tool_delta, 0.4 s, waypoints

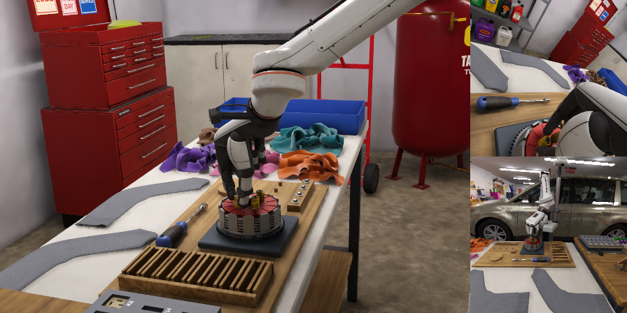R -12 396 987, 0 100 2, -44 -2 90, 9, tips 20 45 177, 22 88 178, 10 62 98, -14 58 87, -31 57 78. Base. Camera 506, -1 30 95, 100 4 0

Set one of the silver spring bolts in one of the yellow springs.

R500500491t500500500i500500500m499499507r500499506l501500503 B500500500
